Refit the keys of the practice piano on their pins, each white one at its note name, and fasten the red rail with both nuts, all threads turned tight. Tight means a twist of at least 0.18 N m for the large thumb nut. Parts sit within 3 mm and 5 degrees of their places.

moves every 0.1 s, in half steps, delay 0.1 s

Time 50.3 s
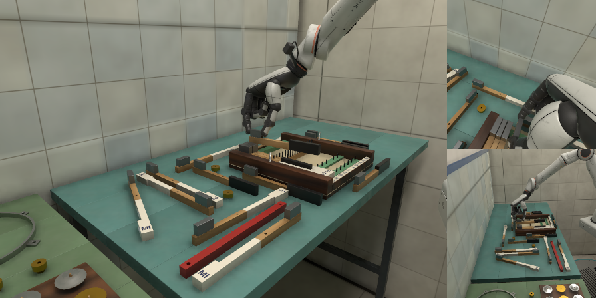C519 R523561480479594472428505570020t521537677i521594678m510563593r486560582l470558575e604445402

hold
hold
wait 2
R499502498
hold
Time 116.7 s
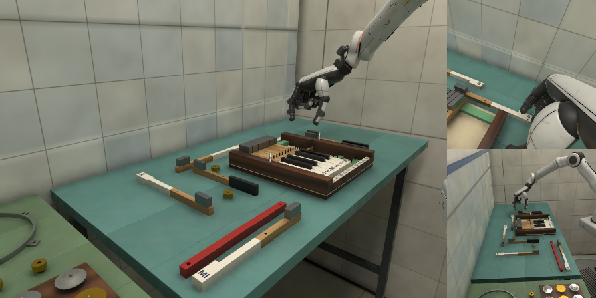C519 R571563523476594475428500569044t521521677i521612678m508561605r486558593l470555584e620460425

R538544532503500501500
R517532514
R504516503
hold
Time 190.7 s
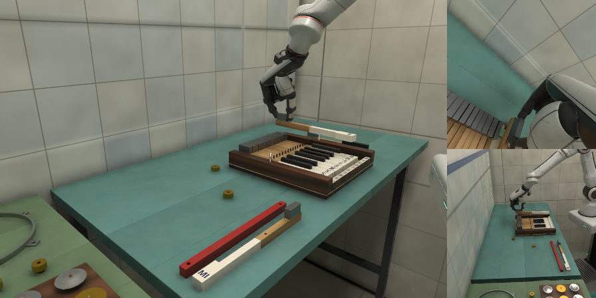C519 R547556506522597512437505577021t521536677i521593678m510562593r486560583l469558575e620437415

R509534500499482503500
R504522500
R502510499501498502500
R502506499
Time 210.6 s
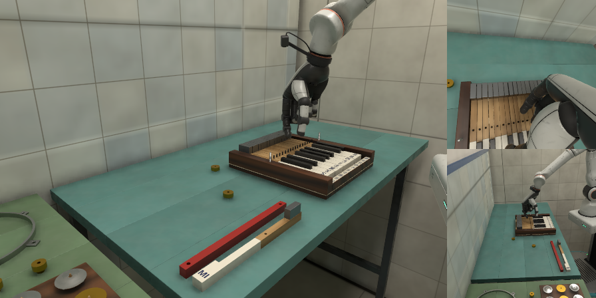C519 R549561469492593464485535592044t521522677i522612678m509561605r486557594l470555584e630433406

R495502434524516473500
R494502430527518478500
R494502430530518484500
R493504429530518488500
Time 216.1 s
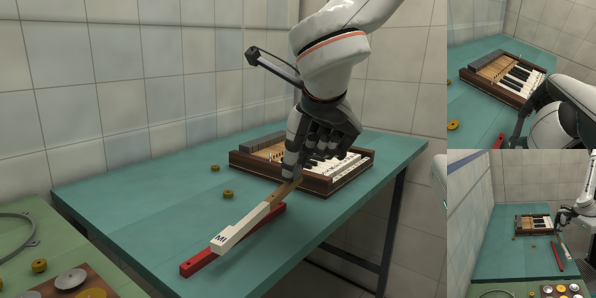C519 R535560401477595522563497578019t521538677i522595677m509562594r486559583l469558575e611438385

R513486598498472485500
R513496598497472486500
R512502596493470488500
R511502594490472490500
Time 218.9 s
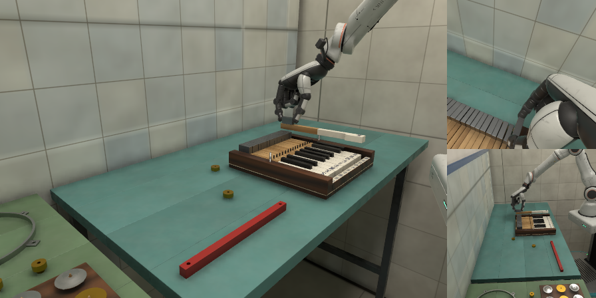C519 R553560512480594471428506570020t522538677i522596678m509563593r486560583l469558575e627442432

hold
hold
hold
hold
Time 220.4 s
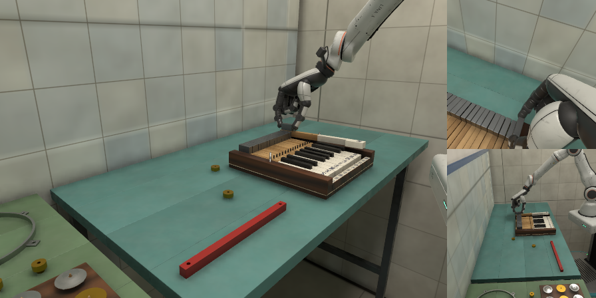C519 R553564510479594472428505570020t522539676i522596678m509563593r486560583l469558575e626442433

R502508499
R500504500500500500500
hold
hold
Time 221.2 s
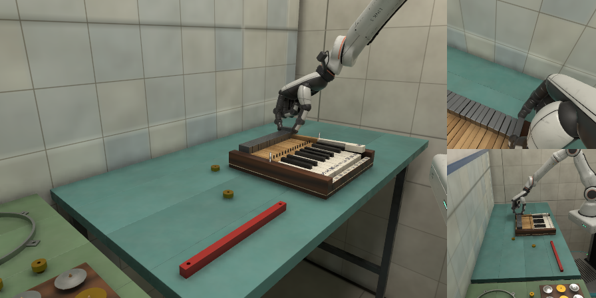C519 R553568510478593472428504569020t522539676i522596678m509563593r486560583l469558575e625443435

R501514497504502503500
R504510498505502504500
R504504498505500504500
hold
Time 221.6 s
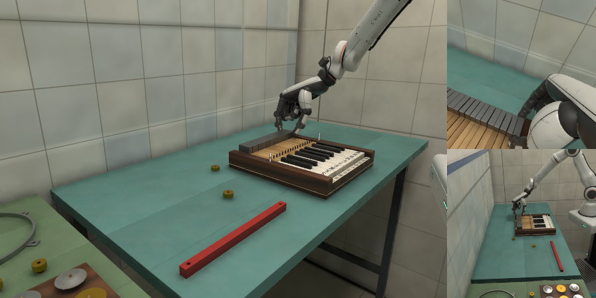C519 R553570510476594474429501570020t521539676i522596678m509563593r486560583l469558575e625444436

R501502497501500502500
hold
hold
hold
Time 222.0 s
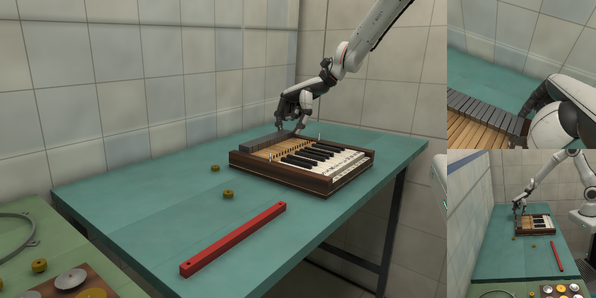C519 R554570510475594475428499570020t522539676i522596678m509563593r486560583l469558575e626444436

Rt500503500i500497500
R499500498t500501500i500500501
Rt500499500i500501500
Rt500498500i500501500
Rt500497500i500502499
Rt500497500i500503500
Rt500491500i500509500m500499505r500499503l500499502
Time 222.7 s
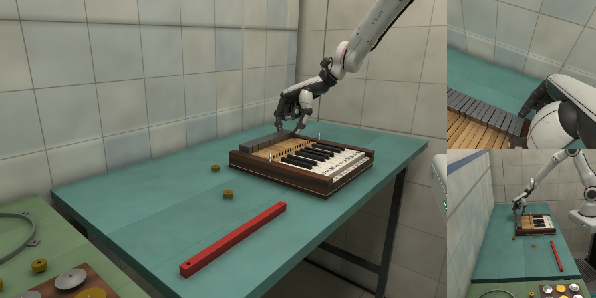C519 R553570510475593475428499570023t521536676i521598678m509563593r486560583l469558575e626443436

Rt500490500m500499508r500500505
Ri500506500m499500508r500499505l501497505
Rt500496500m499500507r500500505l502497505
Rt500503500i500499500m500500505r500498507l501499507
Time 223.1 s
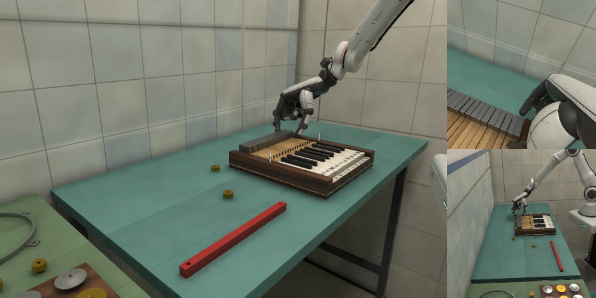C519 R553570510475593475428499570037t521527676i521607678m509562600r486559587l469556578e626443436

R500494500t500507500i500495500
R499482498t500506500
R496466484499500498500t500504500i500495500
R487458464495500496500t500501500i500499500
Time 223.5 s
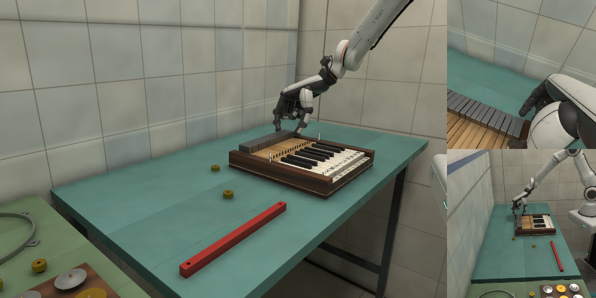C519 R553568510475593475428499570030t521531676i521604678m509562605r486557594l470555584e626443434

R476464436491498491500t500504499i500495499m500500498r500500497l500501498
R466484409489498488500t501501500i500498500m500500501r500500499l500501500
R460498390489498483500t500501500i500497500m499500500
R457502385490498482500t500503500i500496500m500500496r500501497l501500497
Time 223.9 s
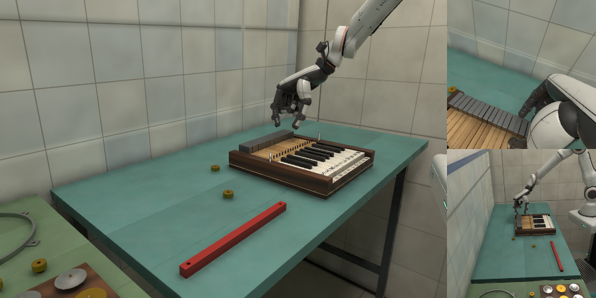C519 R548561497480593470428507569025t521535676i522600678m509562604r486557592l469556583e627438424

R455500381492498482500t500501500i500499500m500500501r500500501l501499500
R456500383497496481500t500499500i500501500m500500502
R455500381502496483500
R457502380505496484500l500500501
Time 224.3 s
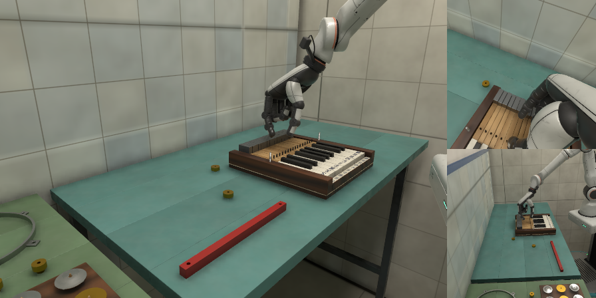C519 R541561474491593465430519568023t521536676i522598678m509561604r486557592l470555583e626435412

R458500384507496487500
R460500390510496490500
R463500395512496493500
R464500394512496498500
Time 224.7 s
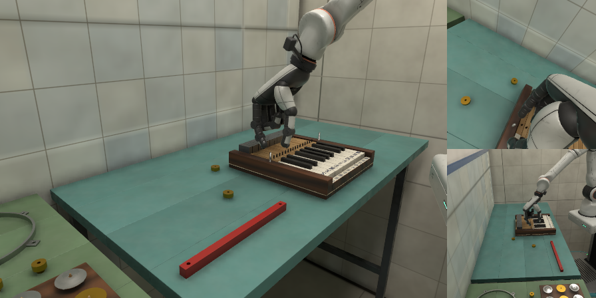C519 R532561449503595470430523568026t521534676i522600678m509562605r486557594l470555585e628433403

R468500397514498501500
R468500397514498504500
R466504393513498507500
R466506393512498509500
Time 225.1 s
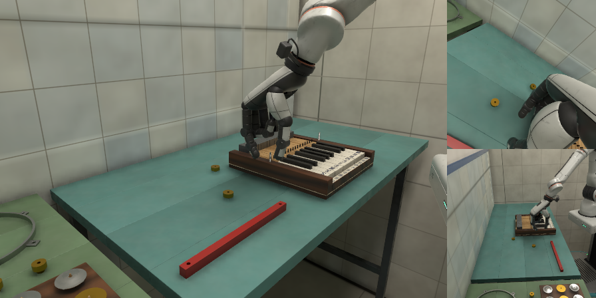C519 R524560426505598482429516568026t521534676i522600678m509562605r486557594l470555585e629433398

R467510390509498513500
R468522388507498517500
R469538394503498519500
R472552408500498516500
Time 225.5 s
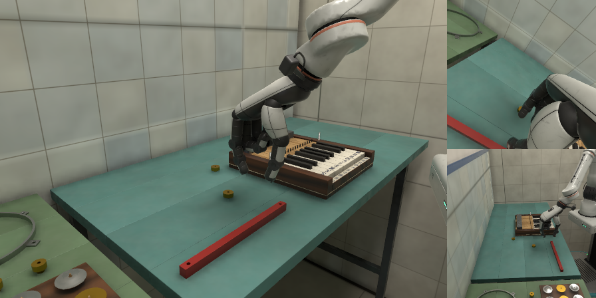C519 R515562400496600493427502569026t521534676i522600678m509562605r486557594l470555585e624434393

R480556435500500512500
R489548460498500508500
R496532484
R499516498
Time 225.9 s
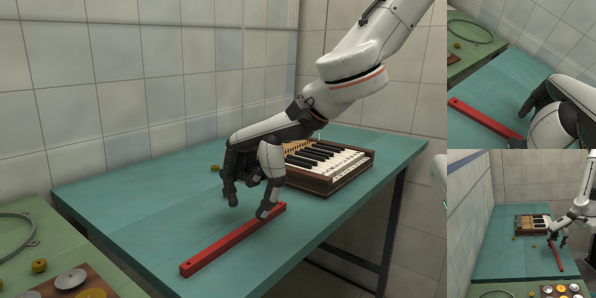C519 R510572385488599495427495568026t521534676i522600678m509562605r486557594l470555585e613437387

hold
hold
hold
hold
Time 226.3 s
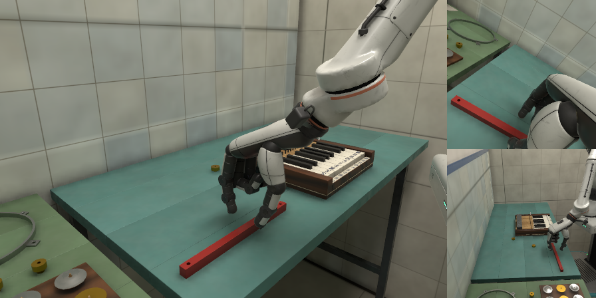C519 R509575383487599493427495568026t521534676i522600678m509562605r486557594l470555585e612438387

R502502504
hold
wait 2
R499510503t500504500i499496500
R499520503
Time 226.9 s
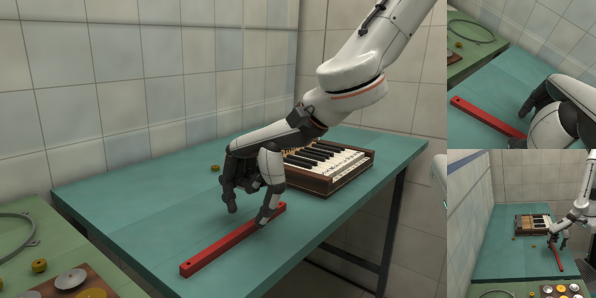C519 R509575384487599493427495568026t521534676i522600678m509562605r486557594l470555585e612438387

R499532503i500496500
R501536502t500503500i500495500
R500528500t500503500i500495500
R502516499i500495500
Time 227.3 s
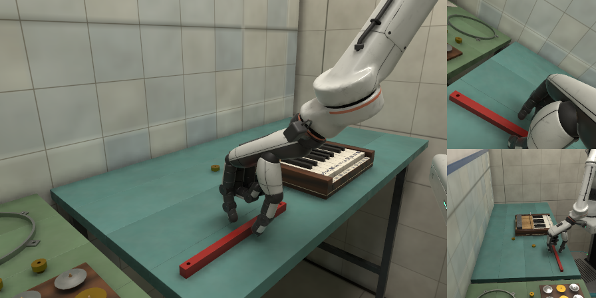C519 R509581384487599493427495568019t521538676i522596678m509562605r486557594l470555585e607439386

R502506499t500503500i500495500
Rt500503500i500495500
R501502502t500503500i500495500
Rt500504500i501494500
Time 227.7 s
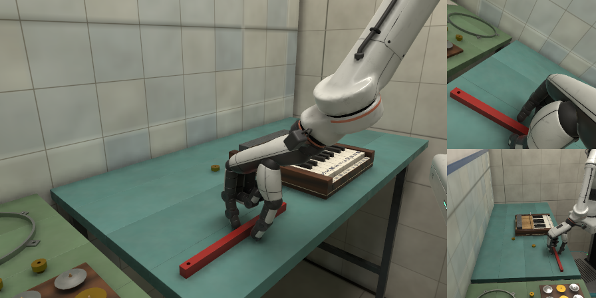C519 R509583384487599493427495568013t522541676i522589678m509562605r486557594l470555585e606440385

Ri501494500
Rt499504500i500494500
Rt499504500i500494500
Rt500504500i501494500
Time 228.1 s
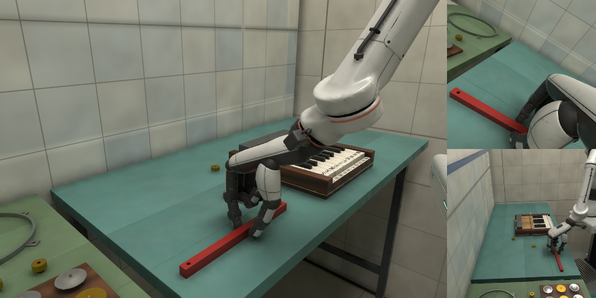C519 R509583384487599493427495568006t522545676i523583678m509562605r486557594l470555585e606440385

Rt500501500i500497499
Rt501505498i501493497m500500498r500500498l500501498
Rt501510497i502489496m500499495r500500496l501501496
Rt501513496i502488495r500500496
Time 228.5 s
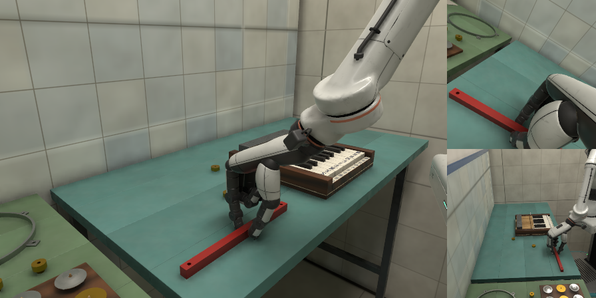C519 R509583384487599493427495568003t521546677i523580678m509562605r486557593l470555584e606440385

R502496504i502488496m500500495r500500496l501501496
R505484509m500500495r500500496l501501496
R510462522501500497500r500501496
R519434542502500495500m500500496r500501496l500501497
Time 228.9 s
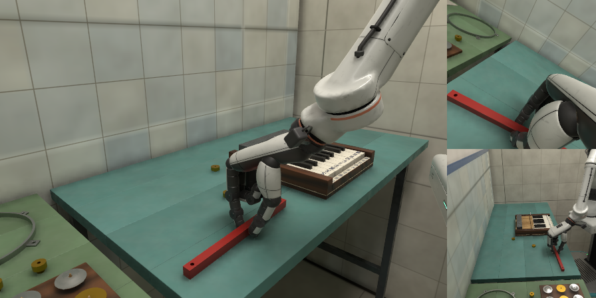C519 R509581385487599493427495568002t521547676i523579678m509562598r486557588l470557579e607439386

R528416560501500493500t502512497m500500496r500501496l500501497
R535412572500500491500
R537424580500502488500m500500496r499501497l500501497
R537446580499502489500
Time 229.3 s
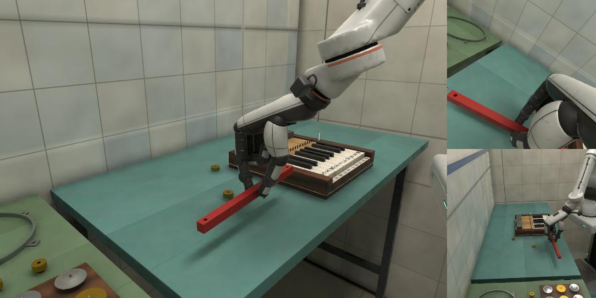C519 R515565397491599494427498568002t521547676i523579678m509562594r486558583l470558575e625434392

R537470580499500489500m500501497r499502498
R539488583498500492500
R538498582497502495500m500502498r500502498
R541500582498502496500
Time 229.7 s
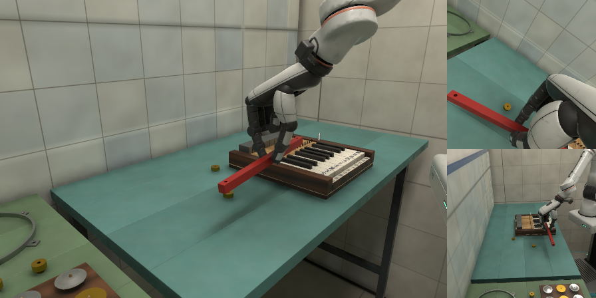C519 R523557412497600492427503568002t521547676i523579678m509562591r486559581l469559573e637432395

R539500579499500498500
R540502581497502499500
R540502581498502501500
R542500580499502503500
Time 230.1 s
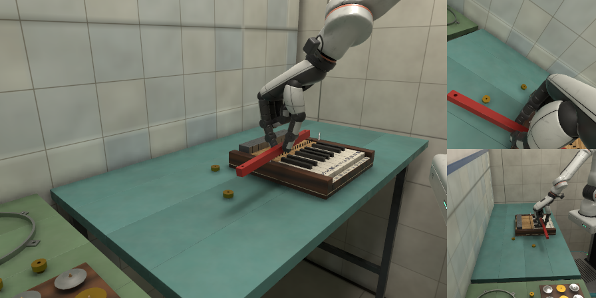C519 R533557431499599489428507569003t521547676i523579678m509564589r486560580l469559573e641432395

R541500578500502504500
R539500574501500506500
R536500569503500505500
R534502561503502505500
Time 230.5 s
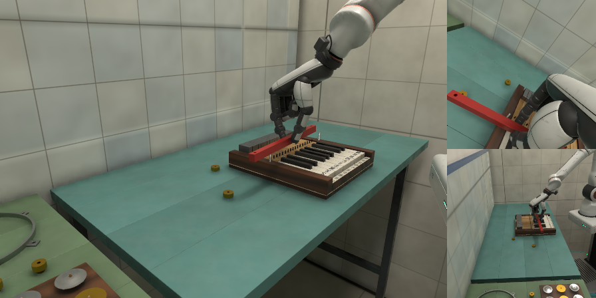C519 R541556448495599487428505569003t521547676i523579678m509564589r486560580l469559573e643432394

R532502558503502505500
R531502556506500506500
R532504558506500506500
R532506558506500506500
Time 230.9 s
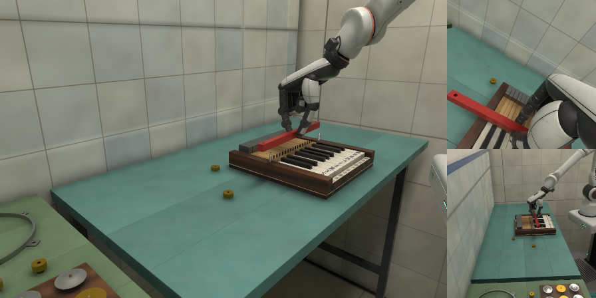C519 R547556459491599488428502570003t521547676i523579678m509564589r486560580l469559573e643432394

R529510553506500503500
R525522546506500503500
R517526532
R511524517
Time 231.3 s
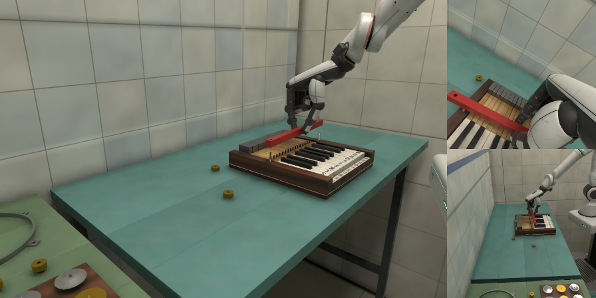C519 R553558472486599492428496569003t521547676i523579678m509564589r486560580l469559573e640432397

R503516505503502501500
hold
hold
hold
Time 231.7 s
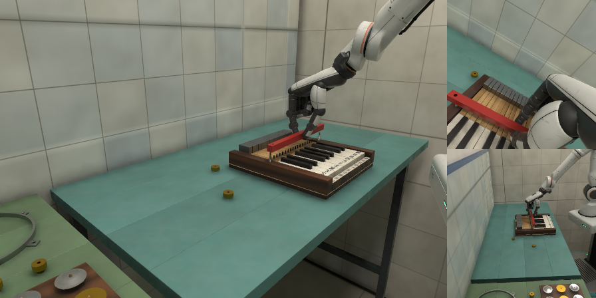C519 R555562475486599493429495570003t521547676i523579678m509564589r486560580l469559573e638432400

hold
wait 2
R499502498
hold
hold
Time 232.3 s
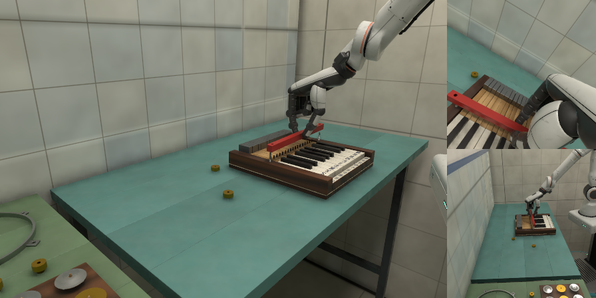C519 R554561475486599494429494570003t521547676i523579678m509564589r486560580l469559573e638432400

Rt503513496
hold
hold
R500502500499500498500
R498502501496502497500
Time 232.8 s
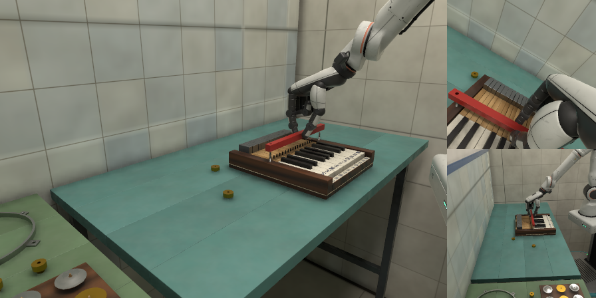C519 R554561475486599494429494570003t522547676i523579678m509564589r486560580l469559573e638432400

R497504504495504496500
R497504504495504496500
hold
hold
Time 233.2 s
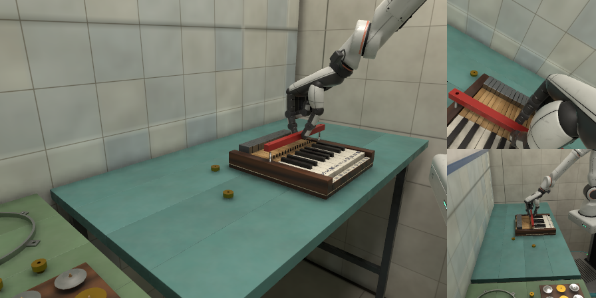C519 R554562475488599491430498572003t522547676i523579678m509564589r486560580l469559573e637432401

hold
R503502501502496499500
R502502499502494499500
hold
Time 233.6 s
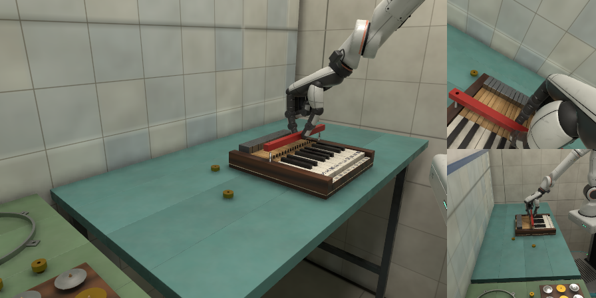C519 R554562475489599491429499571003t522547676i523579678m509564589r486560580l469559573e637432401

R500504500
R500506500
R502508499
R502508499
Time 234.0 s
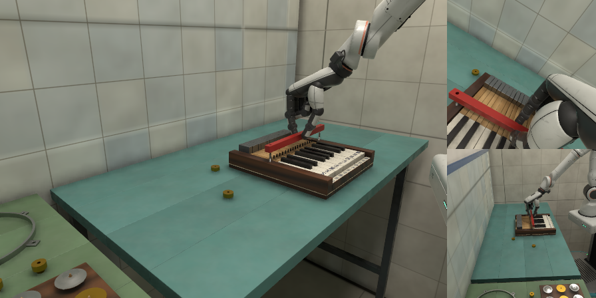C519 R554562475489599491428499570003t522547676i523579678m509564589r486560580l469559573e637432401

R500508500
R500506500
hold
hold
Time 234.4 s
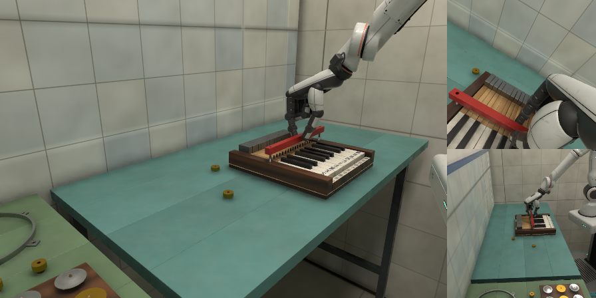C519 R554564475489599491428499570003t522547676i523579678m509564589r486560580l469559573e636432402

hold
R500506500
R500512500501498502500
R502518499
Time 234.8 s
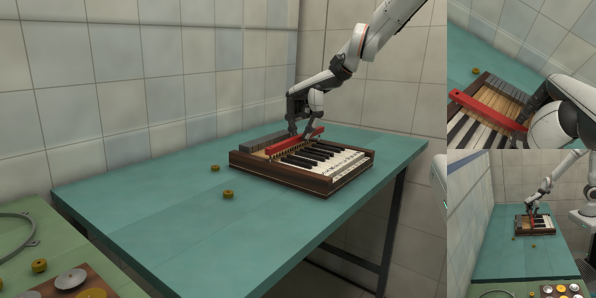C519 R554564475489599491428498570003t522548676i523579678m509564589r486560580l469559573e636432402

R502518499
R502518499
R500516500
R500512500
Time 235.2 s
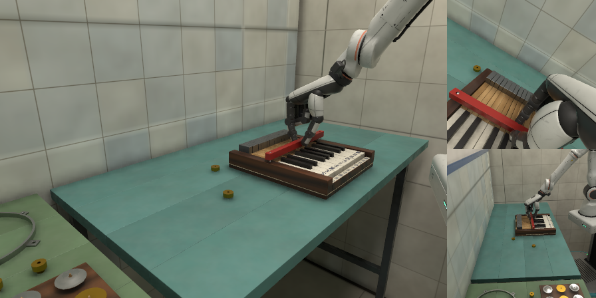C519 R554567475489599491428498569003t522548676i523579678m509564589r486560580l469559573e634433405

R500508500
hold
Rt501512497
hold
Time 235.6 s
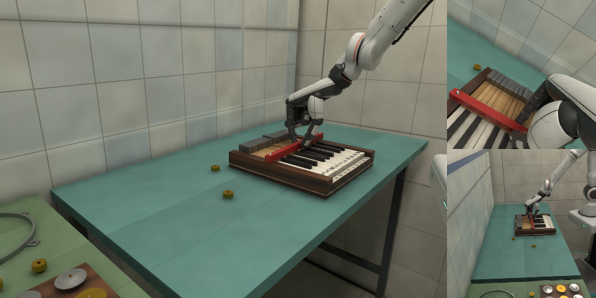C519 R554569475489599491428498569003t522548676i523579678m509564589r486560580l469559573e633433406

hold
Rt501506498i501494498
R502498499t500500499i500501500
Rt500499500
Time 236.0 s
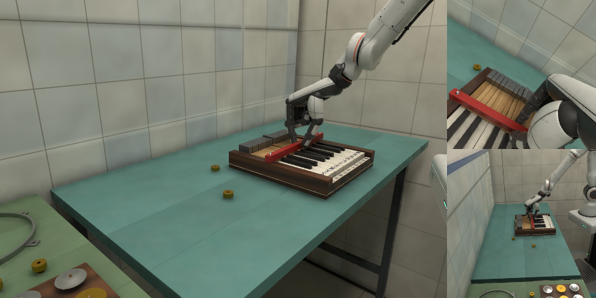C519 R554569475489599491428498569003t522547676i523579678m509564589r486560580l469559573e633433406

Rt500499500i500501500
Rt500498500i499502500
Rt500498500i499503500
Rt500492500i498512499m500497504r500500504l500499502
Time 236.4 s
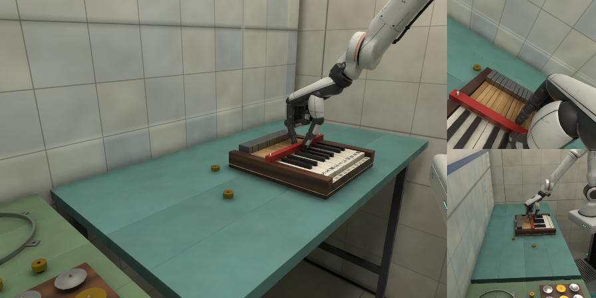C519 R554569475489599491428498569007t522545676i523582678m509564589r486560580l469559573e634433405

Rt500489501i499515500m500499505r500498505l501497508
Rt500492501m500499511r500497510l500499506
Rt500497500m500501507l500499503
Rm500500504r500500505l500500502
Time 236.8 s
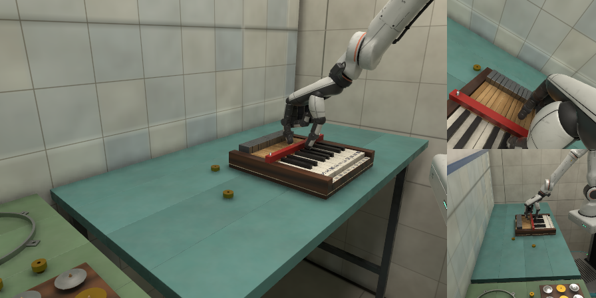C519 R554568475489599491428498569023t522535677i521597678m509562598r486558588l469557579e634433405

R499496498t500497500i500503500m499500503r500500503l501500502
R495484496t500492500i500506500r500500503l501500502
R488476491499500498500t500494500m500500503l500500502
R482476485498500496500m500500503r500500502l500500502
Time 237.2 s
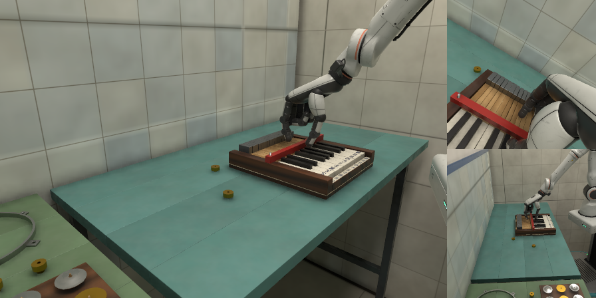C519 R554566474489599491428498569031t521530677i522602678m509562602r486557592l470557581e635433404

R480478481497500495500m500500503l500500502
R477478479497500495500
R471488473496500493500l501499501
R465500467498500492500m500500501l501499501
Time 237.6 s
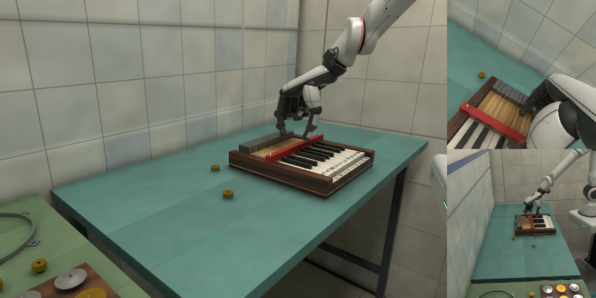C519 R549561470492599490428502569033t521529676i522604678m509562605r486557594l469556583e637432401

R463502466498500492500
R461500462498500492500
R457500460500500491500
R453502457501500493500
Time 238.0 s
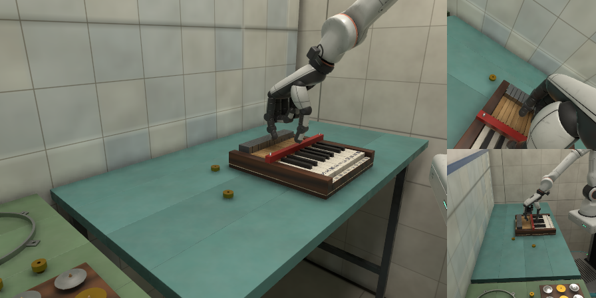C519 R541561462499599488428507569033t521529676i522604678m509562605r486557594l470556584e634432401

R452502454501500493500
R452502451503500494500
R451500452504500495500
R452502451505500497500
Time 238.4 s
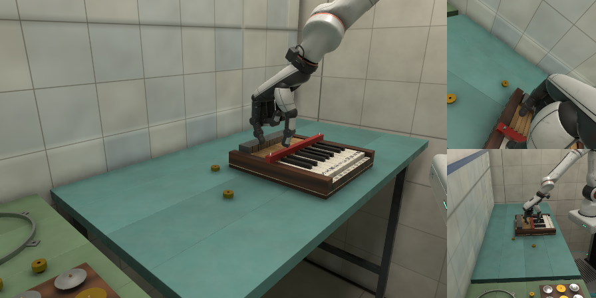C519 R531561452505599490429510569033t521529676i522604678m509562605r486557594l470556584e629433401

R452502451506498499500
R454502450504498500500
R454502450505500502500
R454502450506500503500
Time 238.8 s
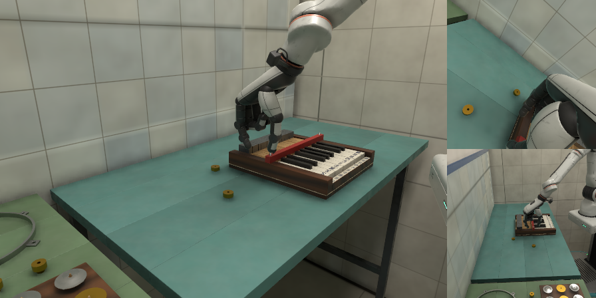C519 R521561443507600494429509569033t521529676i522604678m509562605r486557594l470556584e624434401

R455506452506498506500
R455514452504498507500
R456528453504500507500
R459542454505500509500
